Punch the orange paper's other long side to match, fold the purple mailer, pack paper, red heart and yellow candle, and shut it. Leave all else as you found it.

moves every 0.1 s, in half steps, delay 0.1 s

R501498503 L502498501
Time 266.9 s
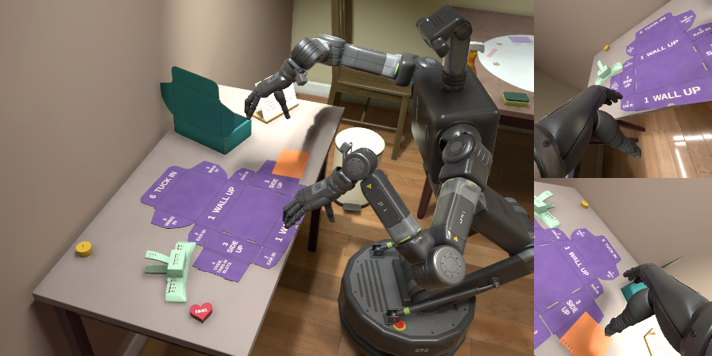C540 R506711574500600500400500500096t515488623i521606624m504606625r487607622l472604602e557691644 L533735488500600500600500500096t515512623i521394624m504394625r488393622l472396602e605730442

Rm500498500
Ri498500500m500481499r500489501l500498501
R504498502i496500500m500456485r500458494l502476507
Ri495500500m502444462r502436467l506446496 L503496503
Ri496500500m502457456r503447447l507438468
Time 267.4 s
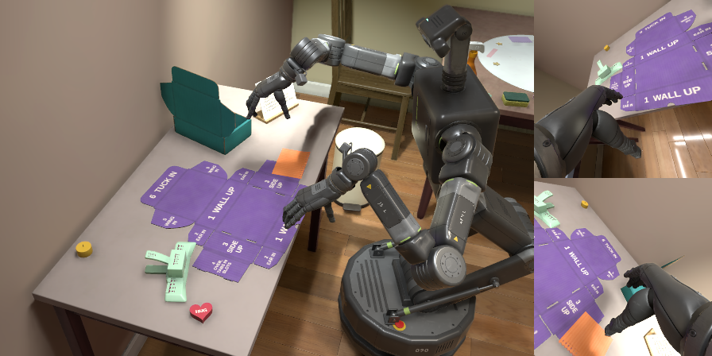C540 R506711574500600500400500500082t515488623i518606624m504563611r488565615l474579609e557691644 L533735487500600500600500500096t515512623i521394624m504394625r488393622l472396602e605730442

Rm502480467r502475452l504460454
hold
Rm500498493l501500485
Ri500497501m500500495r500500497l501500494 Lm500501500r500501500
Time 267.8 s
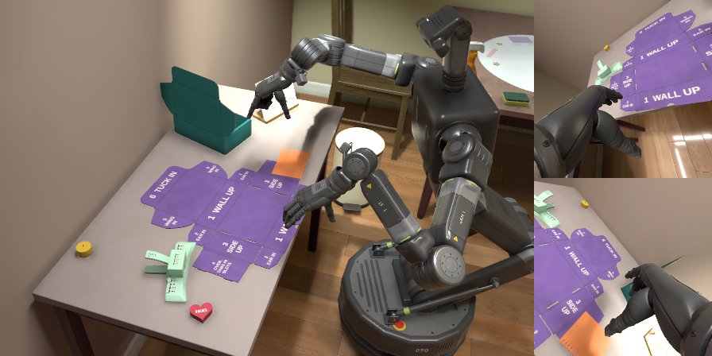C540 R506711574500600500400500500072t515488623i515605624m506543577r490540567l478539563e557691644 L533735488500600500600500500096t515512623i521394624m504394625r488393622l472396602e605730442

R501500503t500506501i500489501l501500496 L496498494497504501500t500496501i500505501m500505500r500505500l500503502
R502504501500498500500t500511501i500484501 L488500483495510502500
R500512500500496500500t500512501i500486500 L475502469491520505500i500505501m500505500r500505500l500503502
R498522499499494502500t500513500i500488500 L463502455488530508500t500495500i500504500m500505500r500505500l500504502
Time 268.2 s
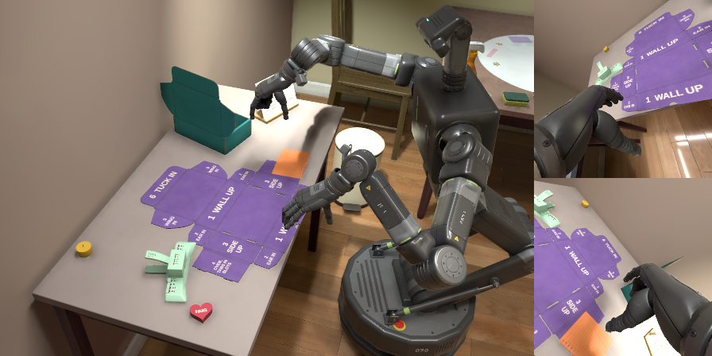C540 R506712574500600500400500499054t515498624i516590625m506543574r490540566l479539560e557691644 L531735485499600497600501494094t515508624i521400625m504399625r488398622l472399604e606729442

R496534498499492502500t500513500i500487500 L455504444487536509500t500490502i500505501m500502500
R496544498499488502500t500513500i500487500 L452504441485538509500t500497500i500502500m500502500r500502500l500501501
R495552498499486502500t500513500i500488500 L452504441484538510500t500492501i500503500m500503500l500501500
R495554498499486502500t500511500i500488500 L453502444484538510500t500486501i500507501m500505500
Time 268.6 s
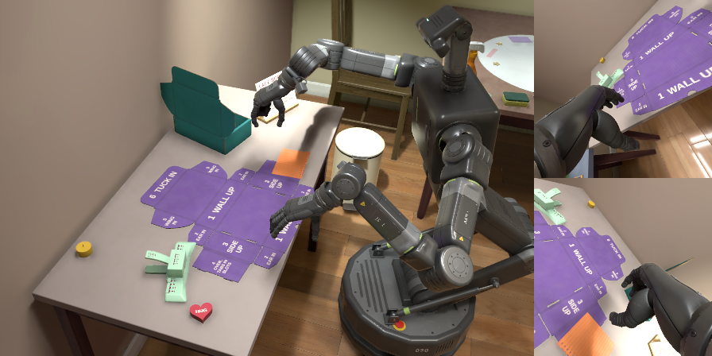C540 R505720573499600500400499492032t515512624i516575625m506543574r490540566l479539560e557697646 L521737473492599489595504470084t515502625i521404626m504402625r488402622l472402605e608728440

R495556498499484502500t500510500i500496500 L454502442484538510500t500502500i500499500m500501500
R493556497499484502500t500509500i500496500 L452504441484538510500m500499500
R493556497499484502500t500502500i499500500 L454504442484538510500
R493558497499486502500t501507499i501488498m500500499r500500499l500500499e503528508 L452504441485538509500t500504499
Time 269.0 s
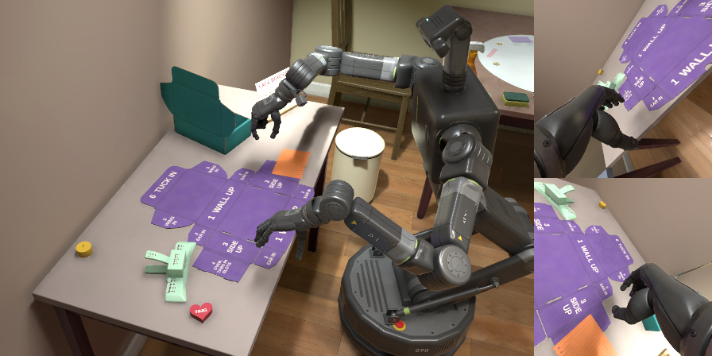C540 R503731572498600500402498482019t515523624i516569625m506543574r490540566l479539560e558704648 L512738461483597483585506447084t515502625i521403626m504403625r488402622l473405607e606728441

R495556498500486500500t500501500i500498500m500500501r500500501l501500500 L454504442483538508500
R495552498499486502500t500504500i500498500m500500501r500500501l501500500 L454504442482538510500
R495548498499488502500t500507499i500495499m500501500r500501500 L455504440482538510500
R496540498499490502500t501520495i502481494m500500497r500500497l500500498 L453504439484538510500
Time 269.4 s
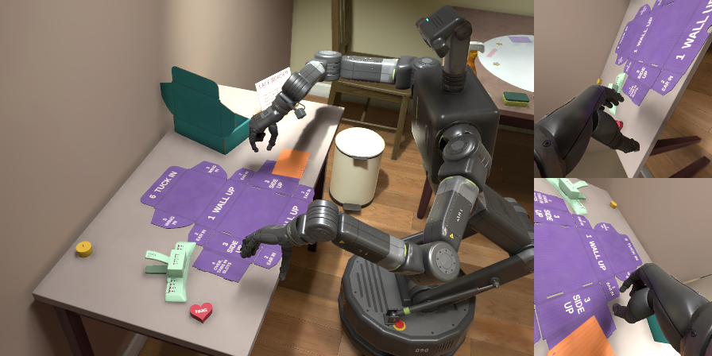C540 R501742571498600499404498473012t515527624i516565625m506543574r490540566l479539560e558709650 L502739449473594479568503427085t515503625i521403626m504403625r488402622l473405607e599727444

R498528499500492500500t500502500i500499500m500501500r500501500l499500500 L460502449485534509500
R497518501t499495501i499508502m500500501r500500501 L468502459488526508500
R499508502l500500501 L482500477491516505500
R502500501499498502500 L493498490497508503500
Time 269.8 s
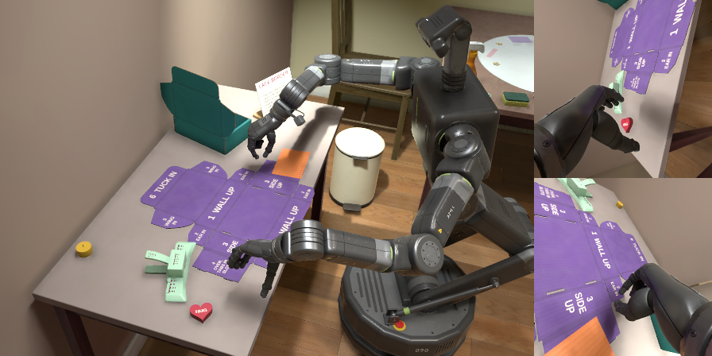C540 R500747571498600499405498469010t515529624i516564625m506544574r490540566l478539559e559712650 L495740441465591478554500416086t515503625i521403626m504403625r488402622l473405607e591723448

hold
hold
R501498503
hold
hold
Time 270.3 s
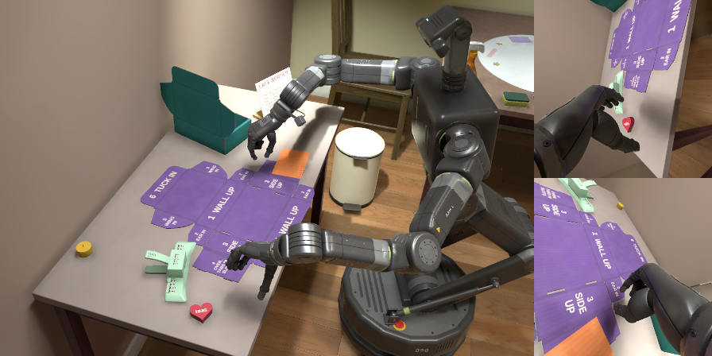C540 R501747571497600499405497469013t515527624i515566625m506544574r490540566l478539560e559712650 L495740441464591478553500415086t515503625i521403626m504403625r488402622l473405607e591723448

R503496503 L504494502
hold
R503496503
hold
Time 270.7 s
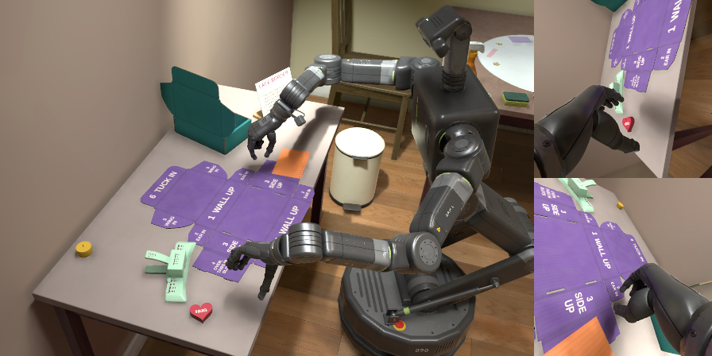C540 R501746571497600499405497469013t515527624i515566625m506544574r490540566l478539560e559712650 L495740440464591478553500415086t515503625i521403626m504403625r488402622l473405607e591723448

hold
B500501499
B499506494
B496514484
B494525473
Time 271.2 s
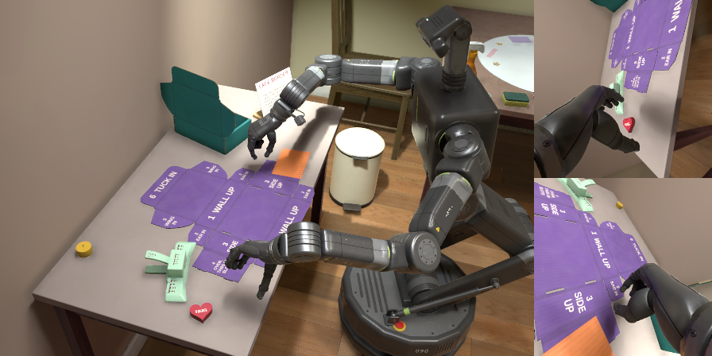C540 R501747572497600499405497470013t515527624i515566625m506544574r490540566l478539560e561712650 L493739442464591478551500414086t515503625i521403626m504403625r488402622l473405607e589723447

B492535462
B490544454
B488552445
B488557439
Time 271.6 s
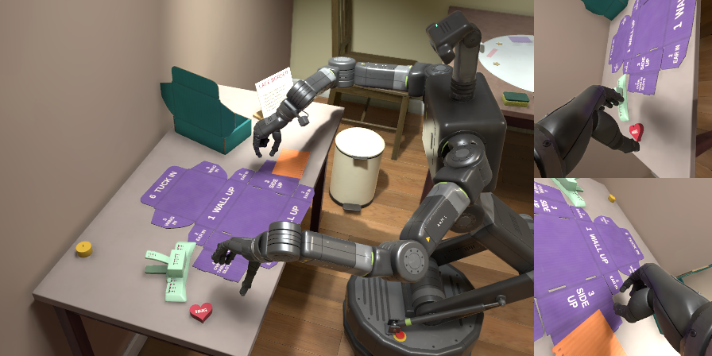C540 R506746573497600499402497483013t515527624i515566625m506544574r490540566l478539560e576712643 L482740445461591483540500408086t515503625i521403626m504403625r488402622l473405607e578723438

B488560435
B487564432
B487564432
B487563432
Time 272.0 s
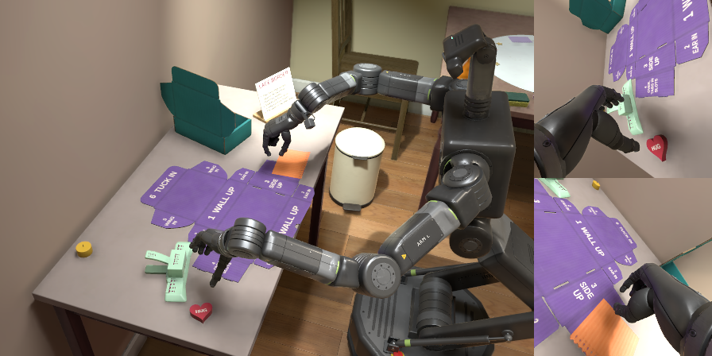C540 R514746574497600500400497502013t515527624i515566625m506544574r490540566l478539560e595712630 L466740453459591491522500402086t515503625i521403626m504403625r488402622l473405607e559723429

B488559436
B489556440
B490550447
B491541456
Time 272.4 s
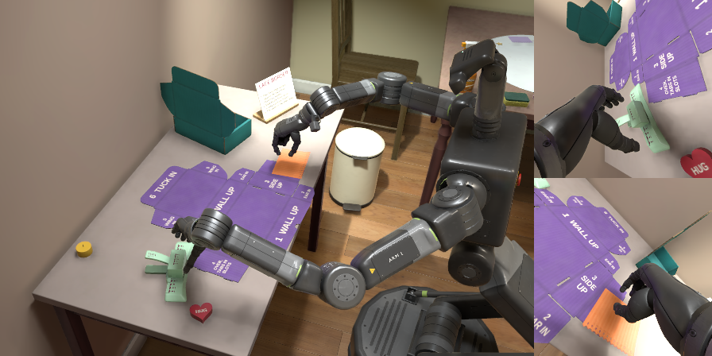C540 R521746574497600501402497519013t515527624i515566625m506544574r490540566l478539560e611712616 L453740464458591498505500400086t515503625i521403626m504403625r488402622l473405607e540723424

B492532466
B494522476
L505494502 B497512486
hold
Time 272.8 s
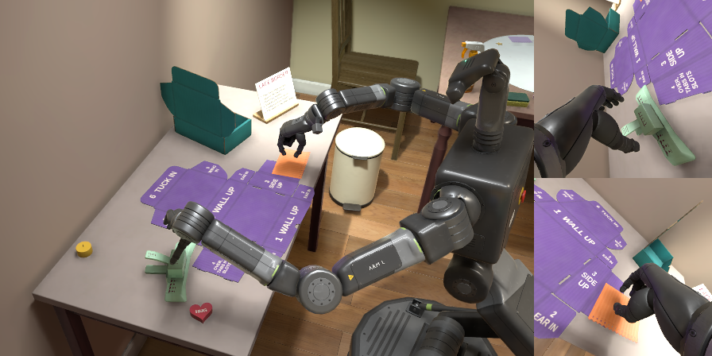C540 R524746574497600501404497526013t515527624i515566625m506544574r490540566l478539560e618712608 L448740469458591501497500400086t515503625i521403626m504403625r488402622l473405607e532723422

hold
hold
hold
hold
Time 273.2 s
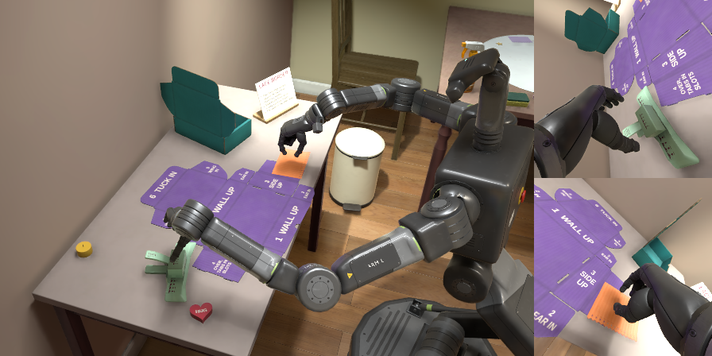C540 R525746575497600501404497526013t515527624i515566625m506544574r490540566l478539560e617712608 L448740469458591501497500400086t515503625i521403626m504403625r488402622l473405607e532723422

hold
hold
hold
R499508517 L501514503
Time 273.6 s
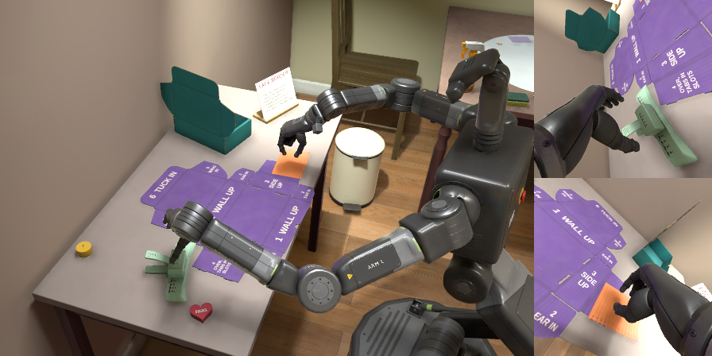C540 R524746574497600501404497526013t515527624i515566625m506544574r490540566l478539560e617712608 L448740469458591501497500400086t515503625i521403626m504403625r488402622l473405607e532723422

R494518537 L498536504
R488538565 L497568503
R485552577 L498578504
R491566559 L502572501
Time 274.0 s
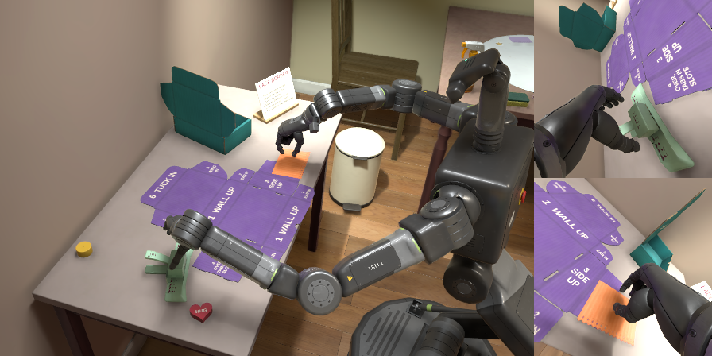C540 R522753584498600501404497526013t515527624i515566625m506544574r490540566l478539560e619715610 L447751469458591501497500400086t515503625i521403626m504403625r488402622l473405607e533728422

R498568530 L502550501
R501554507 L503524499
R504532500
R518512495500502500500
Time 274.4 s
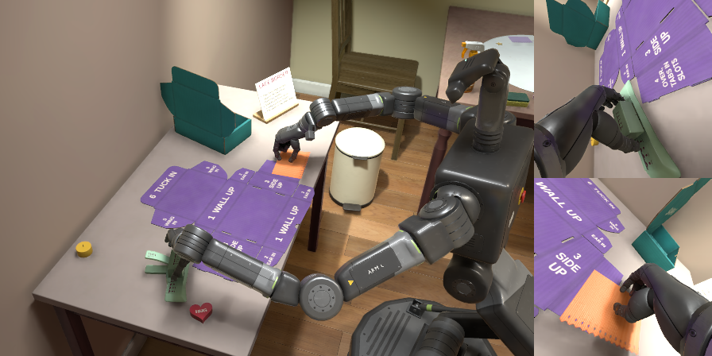C540 R521763588497600501404497526013t514527624i515566625m506544574r490540566l478539560e621720609 L447758469458591501497500400086t515503625i521403626m504403625r488402622l473405607e534731422

R535506490500504500500e520502514
R553506485t501498501e530502520
R564506481500504500500e537504521
R569506479498506499500t501496502 L504496502
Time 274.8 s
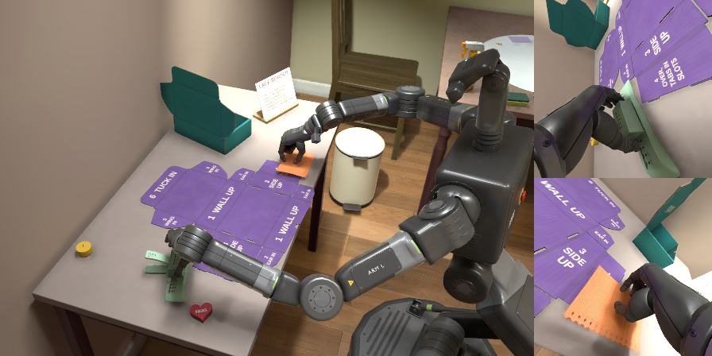C540 R529763586497600501404496528010t515531623i515568626m506544574r490540566l478539560e626721613 L447758469458591501497500400086t515503625i521403626m504403625r488402622l473405607e534731422

R567506478t501495502i500498500
R562506480499504497500t501494502i500497500
R551504484501504498500t500493501i500497499
R535490490t500492501
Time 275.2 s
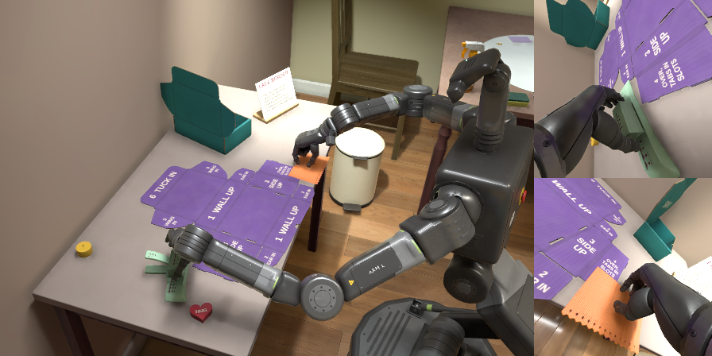C540 R539763582497600501405497531010t516531624i515567626m506544574r490540566l478539560e632722616 L447758469458591501497500400086t515503625i521403626m504403625r488402622l473405607e534730422

R520474496t500492501
R517460497503500508500t500494501
R521458492505500518500t500501500i500501501
R531474490510500526500t499504499
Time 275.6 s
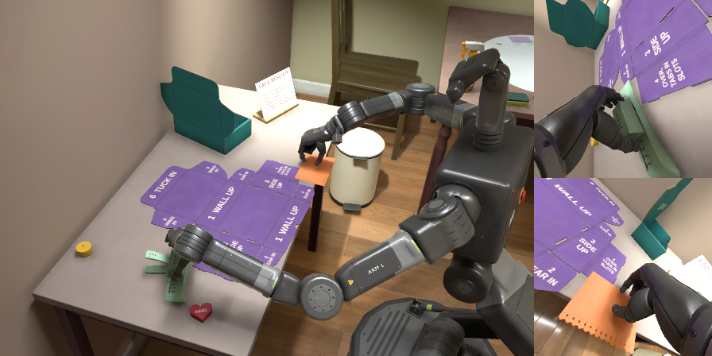C540 R543758581492600503406492532017t516523625i515565625m506544574r490540566l478539560e635720617 L447758469458591501497500400086t515503625i521403626m504403625r488402622l473405607e534730422

R538488489511500534500i500501500e549518513
R541500488512500536500e556524512
R542502486512500536500t500501500e555530510
R542504486512500536500e553536504
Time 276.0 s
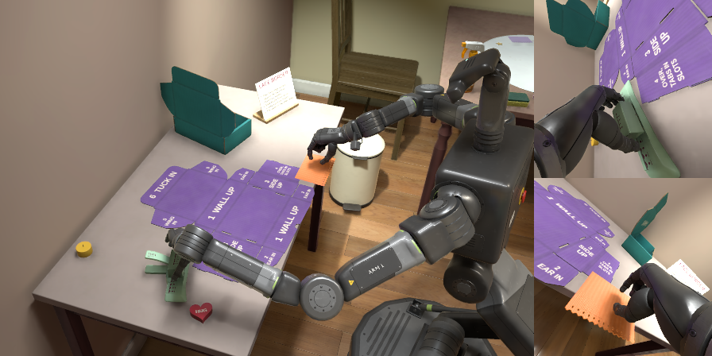C540 R549756579470595510410468530013t515527624i516566625m506544574r490540566l478539560e645724620 L447757469458591501497500400086t515503625i521403626m504403625r488402622l473405607e534730422

R541504488512500536500e555540501
R539504487513500539500e554542496
R539504487514500537500
R539504487514500537500
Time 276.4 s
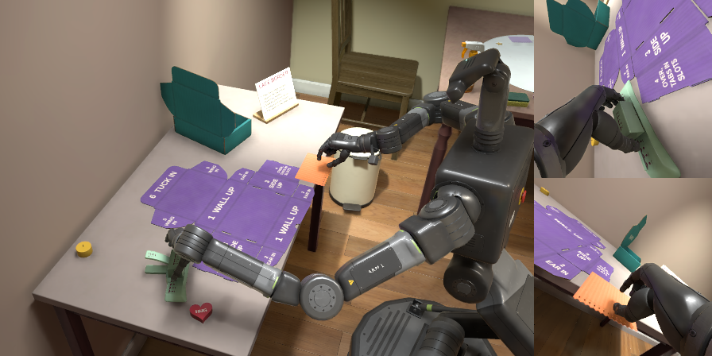C540 R555757577448584518421445527013t515527624i516566625m506544574r490540566l478539560e655732619 L447757469458591501497500400086t515503625i521403626m504403625r488402622l473405607e534730422

R538504489512500536500
R540504490513500539500
R538504489512500536500
R534504489512500532500
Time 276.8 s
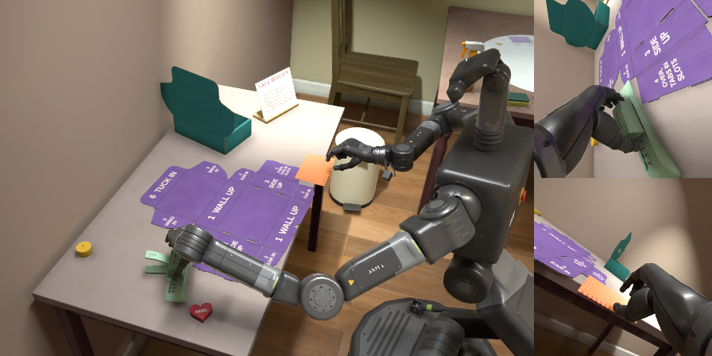C540 R562758575430567524436426522013t515527624i516566625m506544574r490540566l478539560e666740617 L447758469458591501497500400086t515503625i521403626m504403625r488402622l473405607e534731422

R526502492508500526500
R515500496506500516500
hold
R502498501
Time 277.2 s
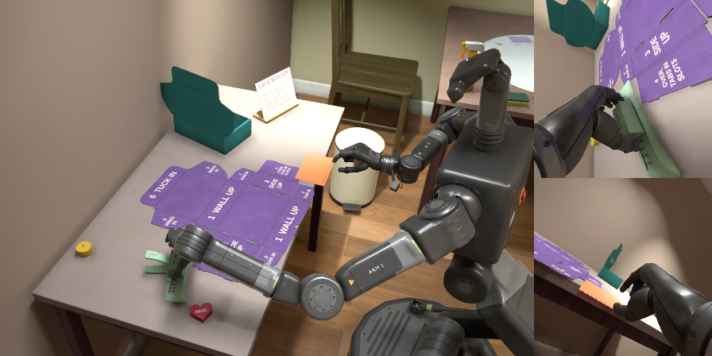C540 R565757574422557526446418518013t515527624i516566625m506544574r490540566l478539560e670743615 L447758469458591501497500400086t515503625i521403626m504403625r488402622l473405607e534730422

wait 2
Lt500495500i500504500m500506500r500506500l500506502
Lt500490500i500510500m500511500r500511500
Lt500489500i500510500m500512500r500512500l500506501
Lt500490500i500510500m500505500r500510500l499502500
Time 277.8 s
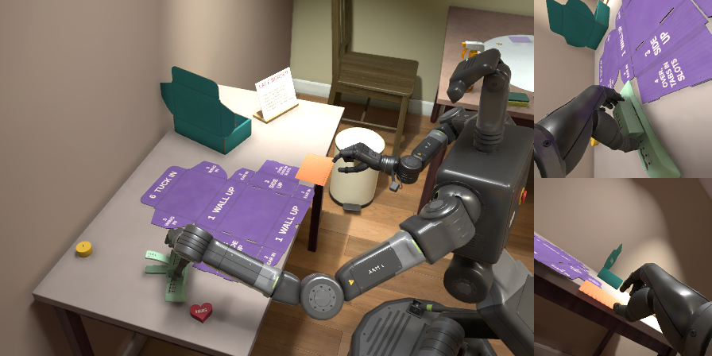C540 R564758574422557526446418518013t515527624i516566625m506544574r490540566l478539560e670743615 L447758469458591501497500400072t515497625i521410626m504411625r488409622l474414610e534730422

Lt500502500i500503500m500505500r500505500l499499499
Lt500495500i500501500m500502500r500503500l499499499
Lt500479499i500508500m500506500l499498498
Lt502463495i500515499m500508499
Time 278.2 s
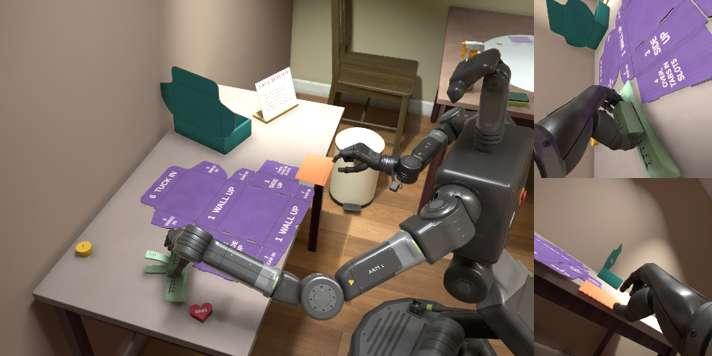C540 R564758574422557526446418518013t515527624i516566625m506544574r490540566l478539560e670743615 L447758469458591501497500400067t515495625i521413626m504414625r488416622l474418611e534730422

Lt502460492i499519498m500511498r500505500
Lt502461492i499521498m500513498r500506499l499500499
Lm500514498l500501500
Lt502463492r501506499
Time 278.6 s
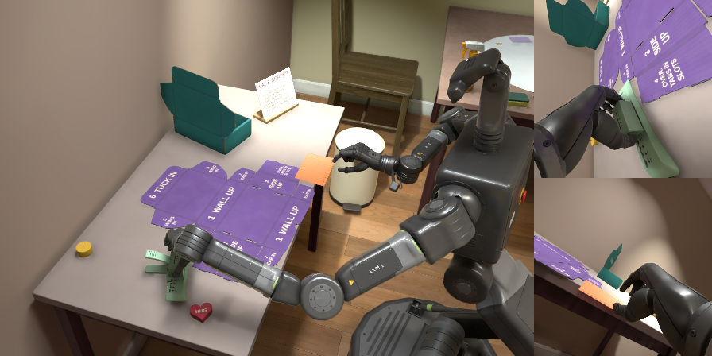C540 R564758574422557526446418518013t515527624i516566625m506544574r490540566l478539560e670743615 L447758469458591501497500400063t516491625i521413626m504413626r487417621l472416609e534730422

Lt502465493i500521498
Lt501468494i500519498m500513498r501505500
Lt501470495i500517498m500512498
Lt500473496i500515499m500511498r501504500
Lt500475496i500514499m500510498
Lt500476497i500513499
Lt500477498i499512500m500509499r500503500
L503494499m500508499
R503500499501500503500 L502476501t500477498
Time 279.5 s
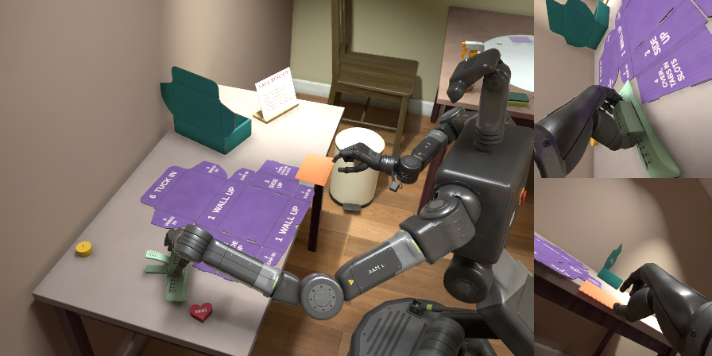C540 R564758574422557526446418518013t515527624i516566625m506544574r490540566l478539560e670743615 L447758469458591501497500400064t516493625i521414626m504414625r487418622l473417609e534730422

R503504499502500505500 L506458505t500472496i500514499m500510499
R504508500504500511500e500508496 L531446529500504500500t500467495i500517499m500511499r501504500
R504512500506502516500e499514493 L558452555500508500500t500466494i500517498
R504514500507502519500 L581468578500510500500i500518498m501512498l500501500
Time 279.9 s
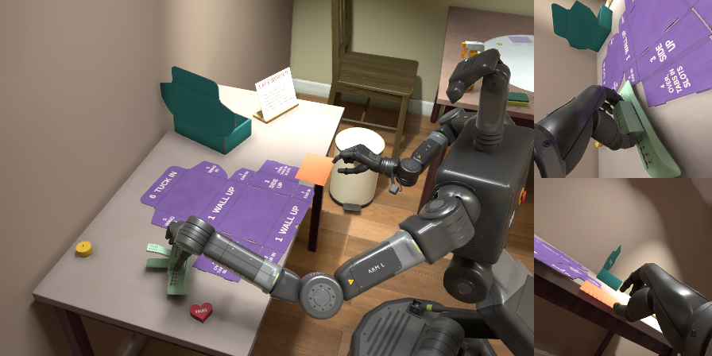C540 R564759574419552528451415517013t515527624i516566625m506544574r490540566l478539560e670745614 L451750474458591502495500400064t516493625i521414626m504414626r487419622l473417609e534730421

R503516497506502520500 L587484584500510500500
R503516497506502520500 L588496586500512500500t500467494
R503516497506502520500 L588498586502512501500t500468495i499516499
R503516499507502519500 L589498589502512501500t500471496i499515499m500511498
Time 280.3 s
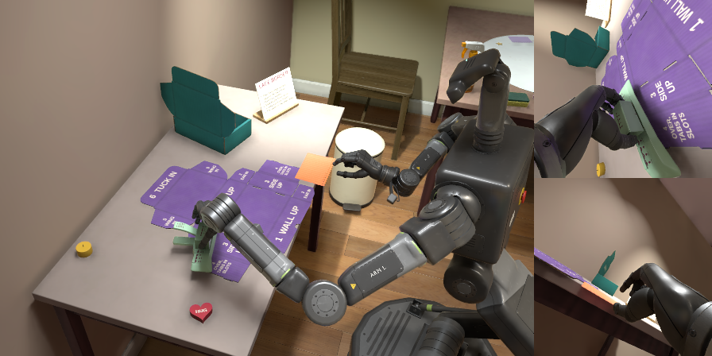C540 R564762573414540531462408514013t515527624i516566625m506544574r490540566l478539560e670749611 L467749490458591505488500401064t516492625i522414626m505414625r488419622l473418609e536734420

R503518497509502519500 L591496590500512500500t500472496i499514499
R503518497509504519500 L589494589500512500500t500474496m500510498
R503516497506504520500 L588496586500512500500t499474497i499513499
R501516498506502520500 L588496586500512500500t499475497
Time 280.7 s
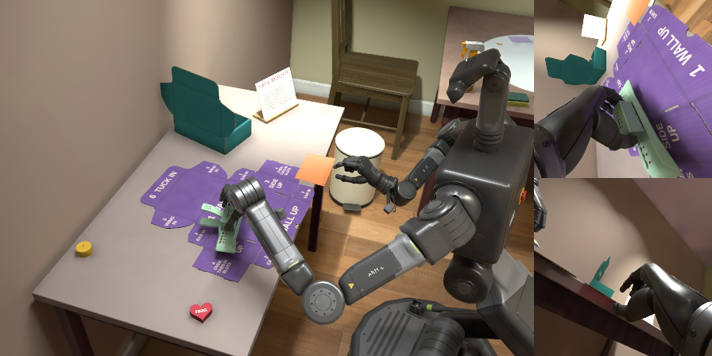C540 R565765573410527534475404509013t515527624i516566625m506544574r490540566l478539560e669754608 L484749507458590508480500402064t516493624i521414626m505414625r488419622l473418609e536738424

R498514499507502519500 L590498587500512500500m500509499
R492510503506502511500 L587496588500512500500t500472496i499514499
R487504505 L588498586503512499500
R483500508501500503500 L586500585503512499500
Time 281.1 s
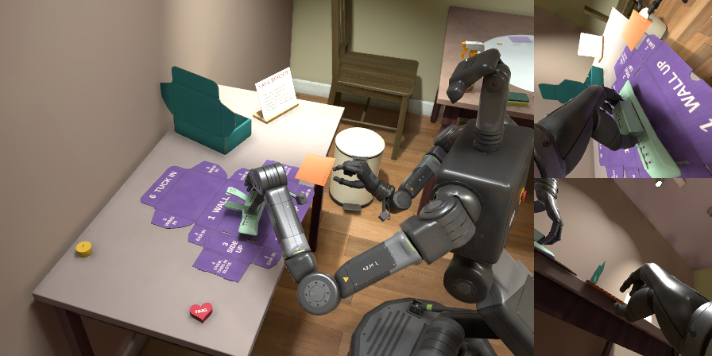C540 R563767573408518536483402506013t515527624i516566625m506544574r490540566l478539560e666757605 L500749524459591511473500404064t516493624i521414625m504414625r487419622l473418609e535741434

R481498509 L581508578500510500500m500510498
R481496509 L557518554500508500500
R481498509 L528528526
R484498506 L507532503
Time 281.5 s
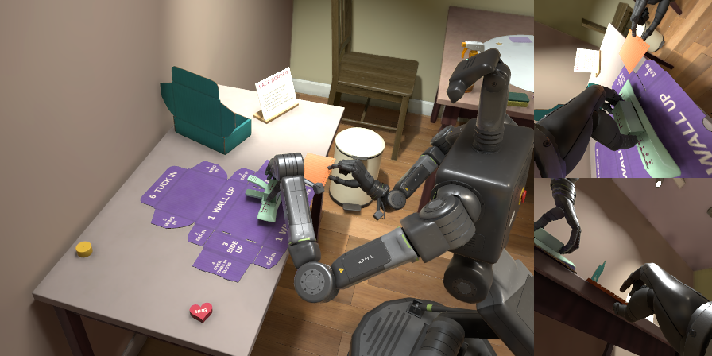C540 R559767575408517536484401506013t515527624i516566625m506544574r490540566l478539560e664757605 L511753536460591513468500405064t516493624i521414625m504414625r487419622l473418609e536745442

R488498503 L503526499
R493498501
L501502498
hold
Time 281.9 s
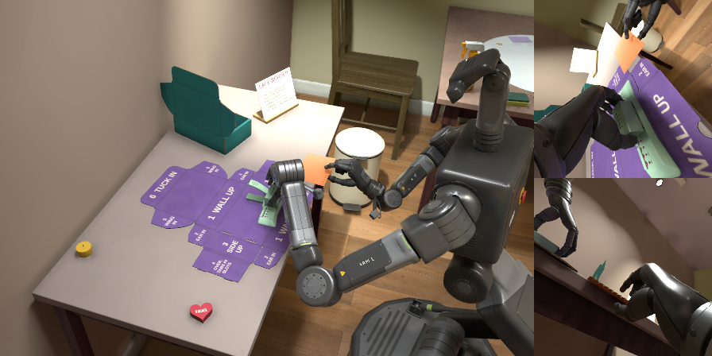C540 R557767576408517536484402506013t515527624i516566625m506544574r490540566l478539560e662757605 L511757536460591514468500405064t516493624i521414625m504414625r487419622l473418609e537747441

hold
hold
hold
R502496496 L501498498
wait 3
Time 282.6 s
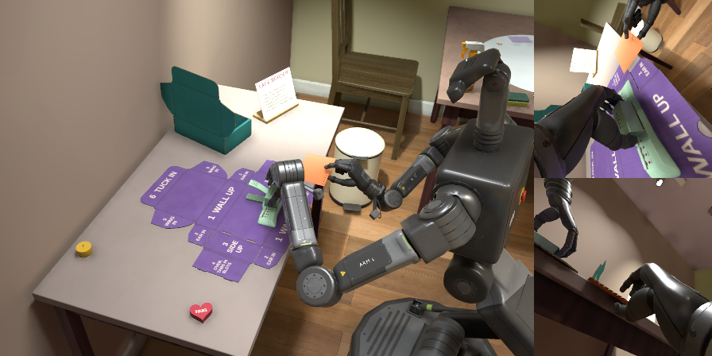C540 R557767575408517536484402506013t515527624i516566625m506544574r490540566l478539560e662757605 L511757535460591514468500405064t516493624i521414625m504414625r487419622l473418609e537747441

Rt500503500i499499500 L501500498t499479498i500511499m500508499r501503499
Rt500505500i500497500 Lt500493500i500504500m500503500r500501500
Rt500505500 Lt500501500i500499500m500499500r500499500l500499500
Rt500505500i500496500 Lt500501500i500499500m500499500r500498500l500498500
Rt500504500i500496500 Lt500501500i500498500m500498500r500498500l500497500
Rt500504500i500496500 Lt500502500i500498500m500498500r500497500l500497500
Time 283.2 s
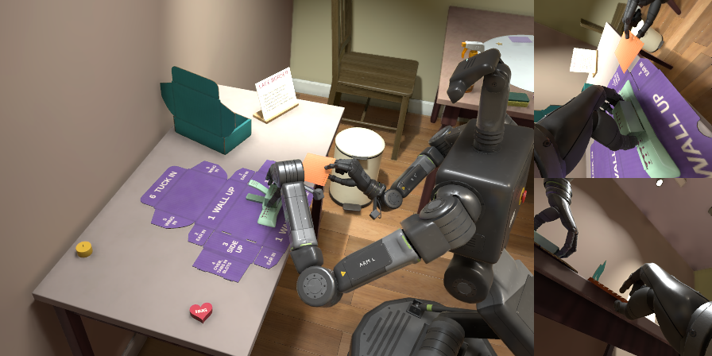C540 R557767575408517536484402506005t515533624i515563625m506544574r490540566l478539560e662757605 L511757535460591514468500405068t516495624i521412625m504413625r487418622l472416609e537747440

Rt500504500i501496500 Lt500506500i500494500m500494500r500492500l500493500
Rt500505500i501496500 Lt500509500i500491500m500491500r500485500l500488497
Rt500505500i501496500 Lt500506500i500494500m500493500r500488500l500490497
Rt500505500i500496500 Li500497500
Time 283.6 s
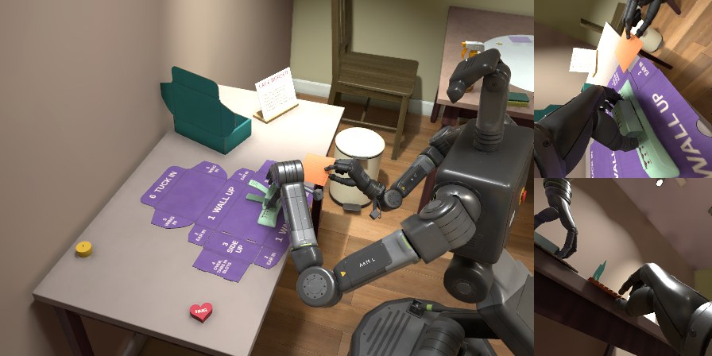C540 R557767575408517536484402506000t515538625i516558625m506544574r490540566l478539560e662757605 L511757535460591514468500405082t515502624i521405625m504405625r487406622l472406608e537747440

Rt500505500i500496500 Ll500498499
Rt500505500i500496500
Rt500505500i501495500
Rt500506499i501494499
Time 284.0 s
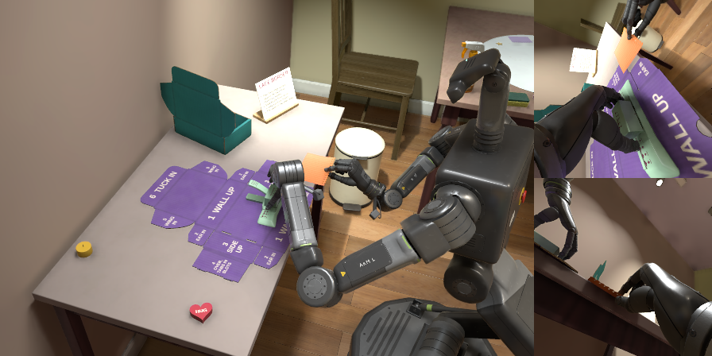C540 R557767575408517536484402506000t515542625i516555626m506544574r490540566l478539560e662757605 L511757535460591514468500405085t515503624i521404625m504404625r487403622l472403606e537747440

Ri501493498
Rt500507498i500495498
Rt500511497i501491497m500500499r500500499l501500499
Rt501515496i502487496m500500497r500500497l501500497
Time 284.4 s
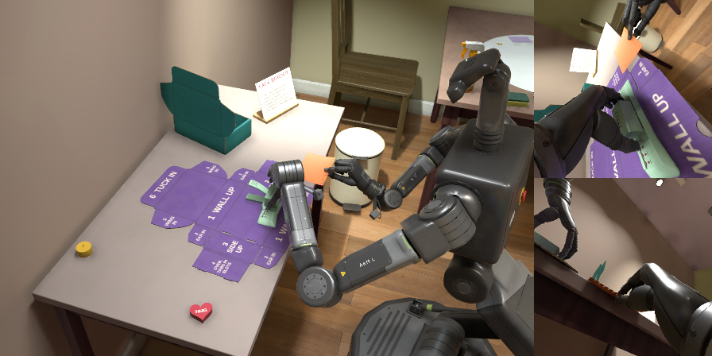C540 R557767575408517536484402506000t515542626i516555626m506544574r490540566l478539560e662757605 L511757535460591514468500405085t515503624i521404625m504404625r487403622l472403606e537747440

Ri502487496
Rm500500497r500500497
Rm500500497r500500497l501500497
Rm500500497
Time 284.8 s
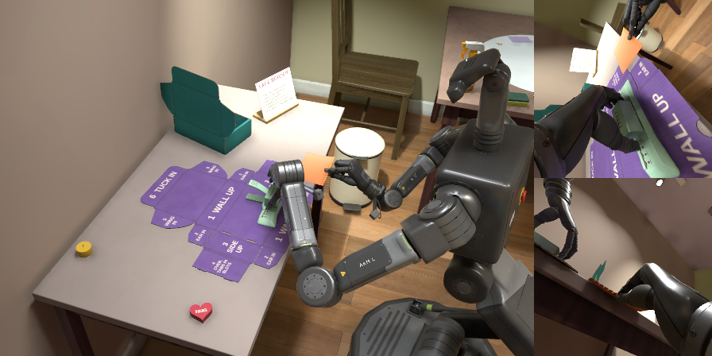C540 R557767575408517536484402506000t515542626i516554626m506544571r490540563l479539557e662757605 L511757535460591514468500405085t515503624i521404625m504404625r487403622l472403606e537747440

Rm500500497r500500497 L500496500
Rm500500497r500500497l500500498 L500484500
Rm500500497l500500498 L502466501
Rm500500497r500501497 L503442499
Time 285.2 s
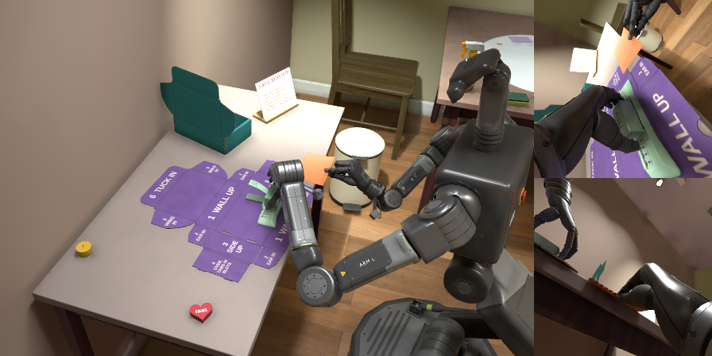C540 R557767575408517536484402506000t515542626i516554626m506545568r490540559l479539554e662757605 L511756535460591514468500405085t515503624i521404625m504404625r487403622l472403606e536746441

Rm500500497l500501498 L503426499
Rm500500497 L503430499
Rr500501499 L503446499
Rm500500498l500501499 L503470499
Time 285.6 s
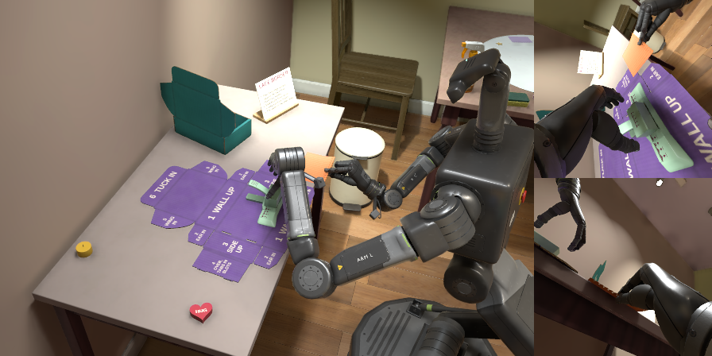C540 R557767575408517536484402506000t515542626i516554626m506545565r490541557l479540552e662757605 L511744535460591514468500405085t515503624i521404625m504404625r487403622l472403606e533740444

Rr499501499
Rr499501499l500501500
Rr499502499l500501500
hold
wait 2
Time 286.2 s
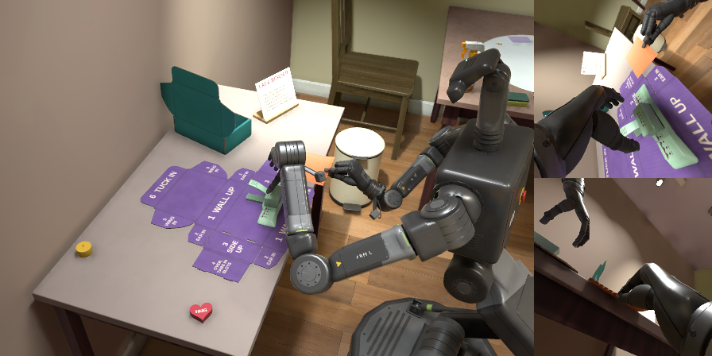C540 R557767575408517536484402506000t515542626i516554626m506545563r490543556l478542551e662757605 L511742535460591514468500405085t515503624i521404625m504404625r487403622l472403606e533739445

R500494500 L495498502501490498500t500495500i500505500m500505500r500504500l500501500
R500490500e496492505 L489498504502480495500
R501480498e496490509 L486498507505470489500t500495500i500505500m500505500r500504500l500501501
R503472499 L484500506508466488500t499495500i500505500m500505500r500504500l500505502
R501462498498500499500 L481500507508462486500t499495500i500505500m500505500r500504500l500510503
